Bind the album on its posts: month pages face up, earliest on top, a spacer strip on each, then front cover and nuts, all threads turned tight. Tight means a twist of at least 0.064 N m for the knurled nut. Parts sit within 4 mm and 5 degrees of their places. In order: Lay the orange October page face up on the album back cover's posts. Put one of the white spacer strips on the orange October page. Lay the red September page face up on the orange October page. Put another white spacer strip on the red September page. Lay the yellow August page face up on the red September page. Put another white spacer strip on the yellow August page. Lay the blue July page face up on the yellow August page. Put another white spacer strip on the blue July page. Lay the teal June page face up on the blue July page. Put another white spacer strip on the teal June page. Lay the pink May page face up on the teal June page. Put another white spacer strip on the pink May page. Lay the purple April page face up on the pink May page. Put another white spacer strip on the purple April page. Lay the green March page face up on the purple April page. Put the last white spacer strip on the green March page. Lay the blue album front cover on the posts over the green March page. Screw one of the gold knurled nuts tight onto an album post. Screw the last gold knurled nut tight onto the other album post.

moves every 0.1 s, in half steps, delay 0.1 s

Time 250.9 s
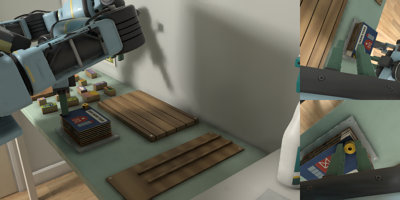C523 R428608485500600500484500599020e483535433 L470572513507577436438453437023e393552553

R500500500500612500500
R500500500500612500500e492482502
R500500500500614500500
R500500500500614500500
R500500500501612502500e493478500
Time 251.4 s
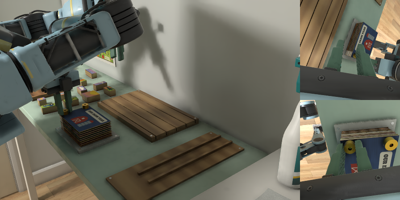C523 R428608484500600500580500560020e481530433 L470572513507577436438453437023e393552553

R500500500501614502500
R500500500498614501500
R498500501498612501500
R498500501500614500500e487472501
R500500500501614502500
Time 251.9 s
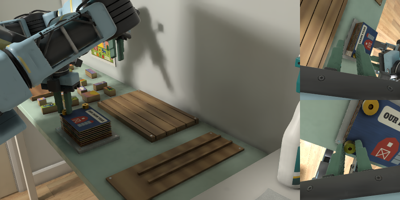C523 R428608484500600500591500459020e479525434 L471572513507577436438453437023e393552553

R500500500501612502500
R500500500500610500496
R500500500498604501500e481474504
R500500500499596503500
R500500500501584502500
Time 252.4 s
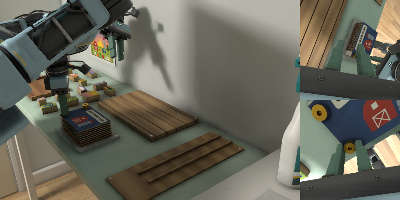C523 R428608485500600500511500401021e475518434 L470572513507577436438453437023e393552553

R500500500500566500500
R500500500500538500500
R500500500500514500500
hold
hold
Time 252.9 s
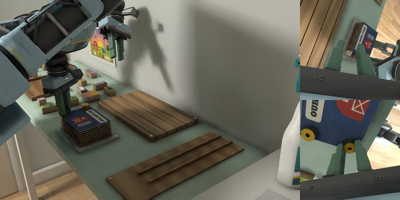C523 R428608485500600500463500407019e473515434 L470572514507577436438453437023e393552553

R500500500500500500531
hold
hold
hold
hold
